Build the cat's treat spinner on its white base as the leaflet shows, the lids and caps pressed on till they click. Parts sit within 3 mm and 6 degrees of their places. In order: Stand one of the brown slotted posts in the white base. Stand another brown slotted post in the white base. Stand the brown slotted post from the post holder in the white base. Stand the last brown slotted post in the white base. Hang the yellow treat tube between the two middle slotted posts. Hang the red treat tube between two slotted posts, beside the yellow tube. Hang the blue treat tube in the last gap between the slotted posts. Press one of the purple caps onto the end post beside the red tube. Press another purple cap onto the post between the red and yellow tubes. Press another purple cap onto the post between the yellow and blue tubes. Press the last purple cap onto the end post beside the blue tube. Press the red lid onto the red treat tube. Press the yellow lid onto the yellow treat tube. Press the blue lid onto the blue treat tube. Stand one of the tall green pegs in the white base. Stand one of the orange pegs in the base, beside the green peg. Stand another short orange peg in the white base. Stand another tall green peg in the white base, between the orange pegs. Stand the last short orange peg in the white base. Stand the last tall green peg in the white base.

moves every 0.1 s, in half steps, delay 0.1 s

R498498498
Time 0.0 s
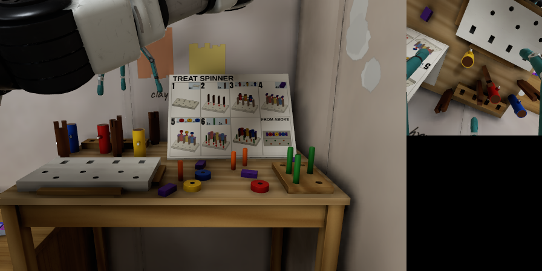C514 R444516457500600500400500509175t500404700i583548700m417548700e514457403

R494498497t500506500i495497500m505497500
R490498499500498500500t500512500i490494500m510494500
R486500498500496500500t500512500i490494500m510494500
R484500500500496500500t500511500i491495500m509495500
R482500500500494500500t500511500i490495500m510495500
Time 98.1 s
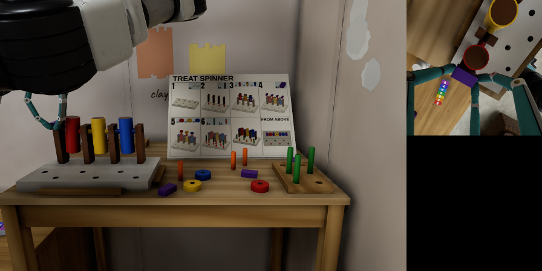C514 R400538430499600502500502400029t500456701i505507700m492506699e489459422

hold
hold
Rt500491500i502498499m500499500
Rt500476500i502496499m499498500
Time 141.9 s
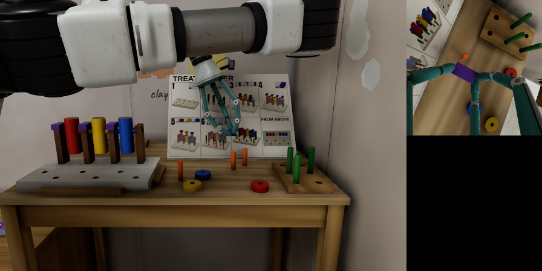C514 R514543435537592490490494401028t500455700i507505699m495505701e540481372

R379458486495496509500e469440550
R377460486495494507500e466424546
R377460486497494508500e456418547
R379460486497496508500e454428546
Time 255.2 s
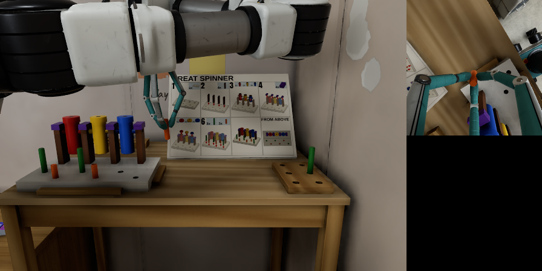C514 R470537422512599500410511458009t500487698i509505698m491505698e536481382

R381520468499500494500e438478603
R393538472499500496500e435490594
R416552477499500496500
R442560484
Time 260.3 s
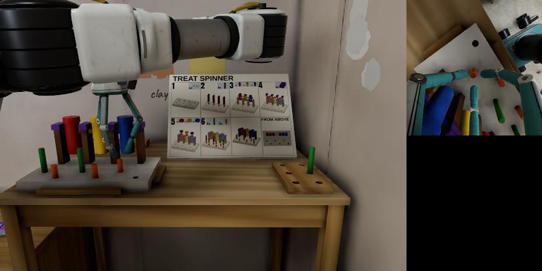C514 R446552415504600499409503458027t500479699i517510699m483510700e529484395

R543458498502500498500
R565458496503500496500
R591462496503500494500
R609466496503500494500
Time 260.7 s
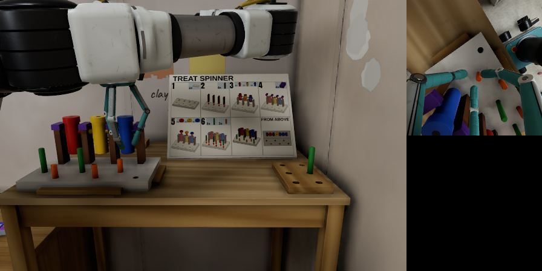C514 R453546415505600500409504458027t500479699i517510699m483510700e533483388

R621470498503500494500
R626476496503500494500
R628480497503500494500
R628484497503500494500
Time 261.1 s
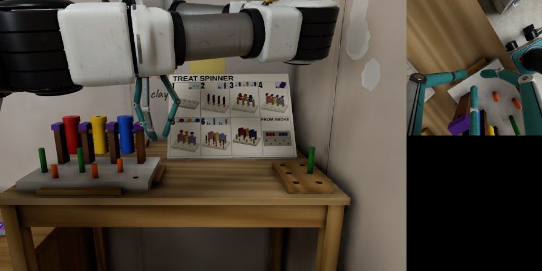C514 R474541415507600502410507458027t500479699i517510699m483510700e542486367

R627486499503500494500
R627488499503500492500
R628492497503500492500
R628494497503500492500
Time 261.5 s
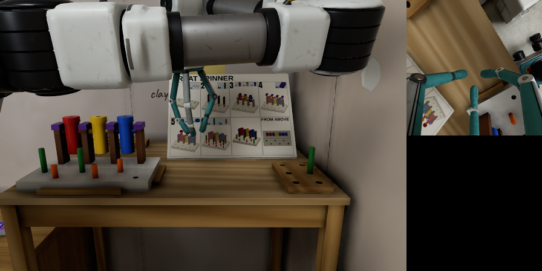C514 R501539415510599504410510458027t500479699i517510699m483510700e546490343

R630494497503500492500
R630496497
R630498497503500494500
R628500497505500493500e496516451
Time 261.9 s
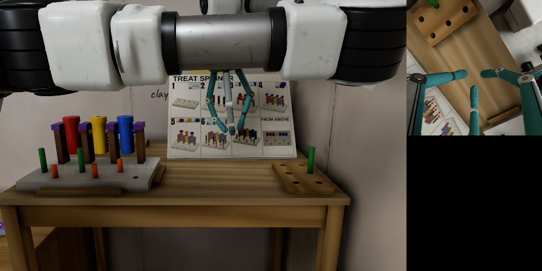C514 R522538415512599505410513458027t500479699i517510699m483510700e545492333

R627500499e497516461
R627502499505500493500e496516469
R623506498
R616510495503500492500
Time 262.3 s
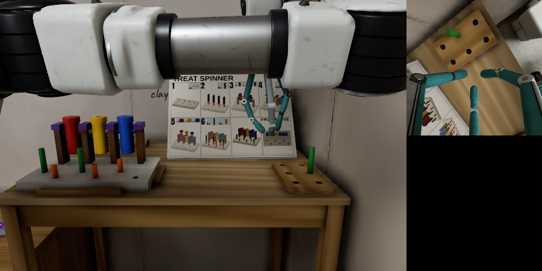C514 R545539415515599507411516458027t500479699i517510699m483510700e544494326

R601512497
R583512499503500494500
R557518497
R535520497503500496500
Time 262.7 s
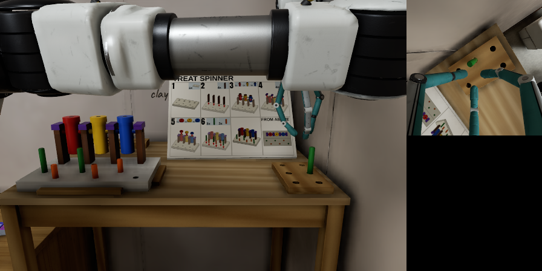C514 R566542415518598508411519458027t500479699i517510699m483510700e544495323

R514514498
hold
R498498500
hold
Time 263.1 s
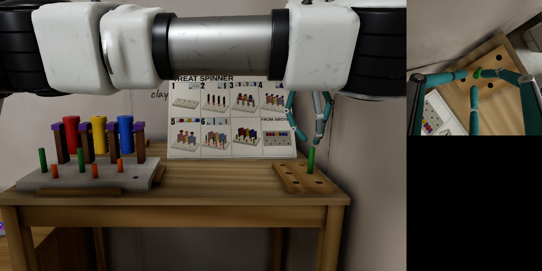C514 R570544415519598509411521459027t500479699i517510699m483510700e544495322

hold
R496514499
R496530499
R498542500
R498542498
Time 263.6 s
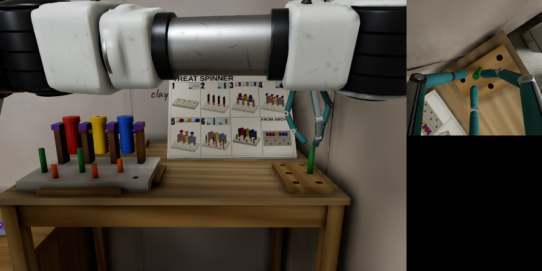C514 R570548415519598509411521459027t500479699i517510699m483510700e544495322

R498532498
R496522497e501508496
hold
hold
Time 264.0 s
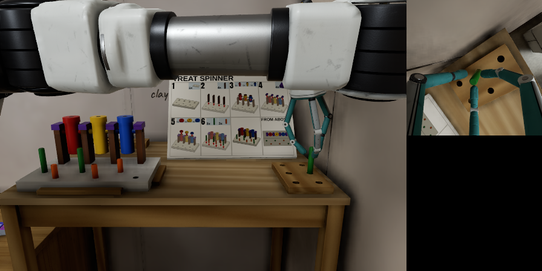C514 R570554415519598509411521459027t500479699i517510699m483510700e543496321

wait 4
R498496498
hold
hold
Rt500505500i495497500m505498500
Rt500511500i492495500
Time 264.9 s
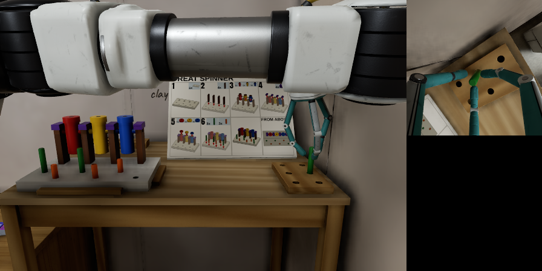C514 R570554415519598509411521459026t500480699i516510699m484509700e543496321

Ri496498500m505497500
Rt500505500i496498500m504497500
Ri498499499m502498499
Rt500504498i492495497m507496497
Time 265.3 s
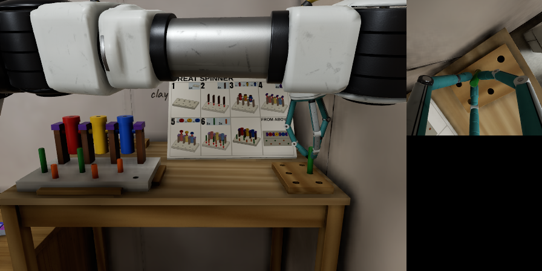C514 R570554415519598509411521459012t500489700i511506700m488507700e543496321

Rt500507497i490494496m509495496
hold
Rt500507498m509495497
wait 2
R498488500
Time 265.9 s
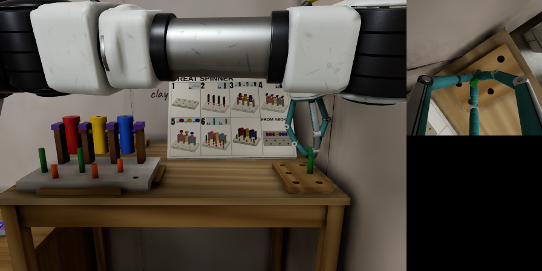C514 R570554415519598509411521459010t500491699i510506699m489506699e543496321

R498478500
R498466498
R494460497
R480458495
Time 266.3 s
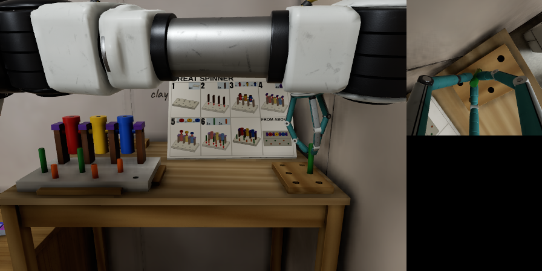C514 R570551415519598509411521459010t500491699i510506699m489506699e544495321

R464462495500502502500
R444468495
R428474493499500504500
R414480491499500504500
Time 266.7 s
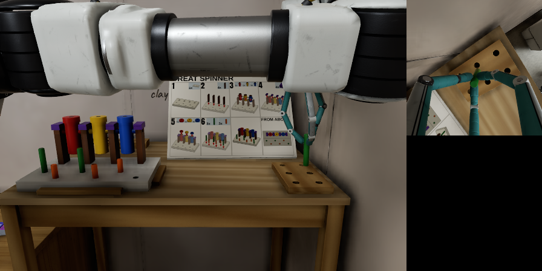C514 R565545415518598509411520459010t500491699i510506699m489506699e544495322

R405484489499500506500
R395486488499500508500e502506500
R386486489499500508500e501506506
R379486488499500508500e503504510
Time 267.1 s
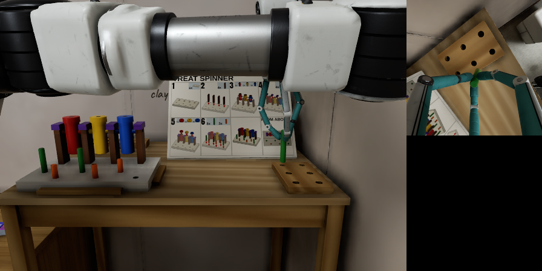C514 R549542413515598509410518459010t500491699i510506699m489506699e544495321

R373488487499500508500i489494496m511494496
R371490487499500508500t500506498i491495497m510495497
R371492487499500508500t500507497i489494496m511495496
R369492487499500510500t500508497i488493495m512494495
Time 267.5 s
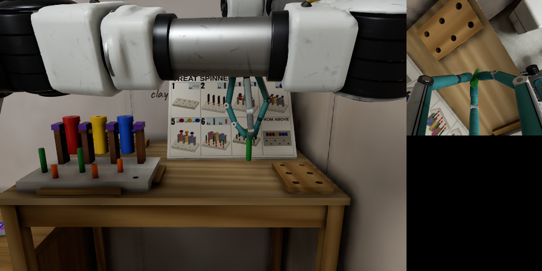C514 R524541411511599509410514459010t500491699i510506699m489506699e544494326

R369494487499500510500t500509497i486492495m514493495
R369496487499500510500
R369498487499498510500i486493495
R369498487499498510500
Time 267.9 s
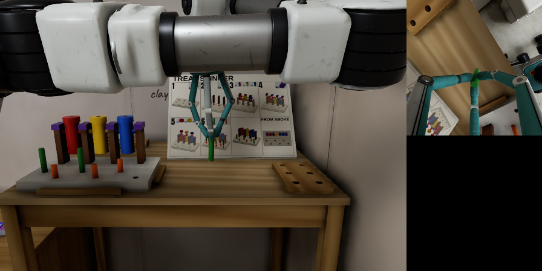C514 R503540409507599508409510459009t500491698i510505699m489506699e545492333

R371500487499500508500
R375502487499500508500
R381506488499500508500
R395508488499500508500t500507498i488494495m512493495
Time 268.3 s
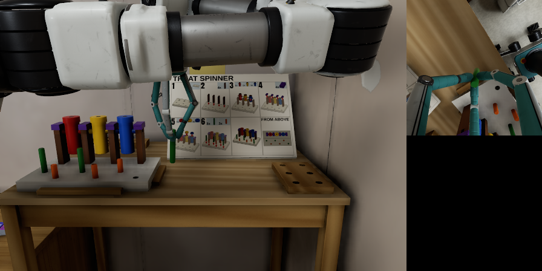C514 R477541407502600508409505459009t500491698i510505699m489506699e545488354

R412512490499500506500t500505498i490495496m509495496
R439518492499500506500e494484533
R463520493
R482514496
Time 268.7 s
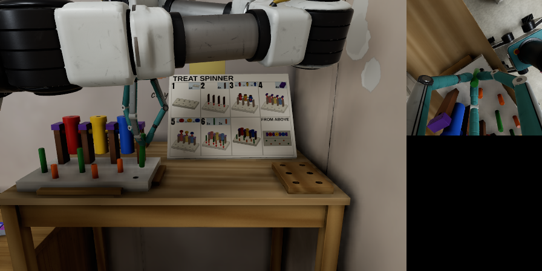C514 R463544406499600507409502459010t500491698i510505699m489506699e542485365

hold
hold
hold
hold
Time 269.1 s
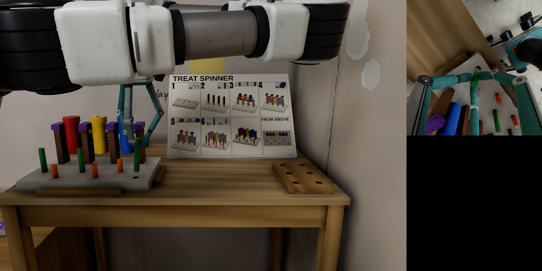C514 R462545405498600507409501459010t500491698i510505699m489506699e542485365

R498500498500500502500
R498504500497500504500
R500510500497498506500
R500512500497498508500
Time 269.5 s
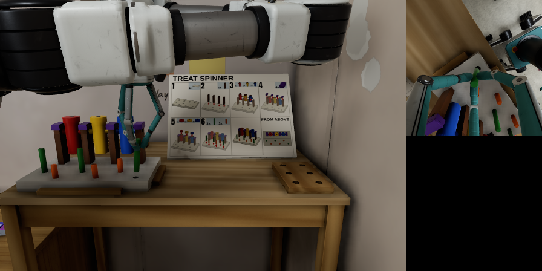C514 R462546405497600507409500459010t500491698i510505699m489506699e543486364

R500512500497498508500
R500510498497500506500
R498508498
R500506500
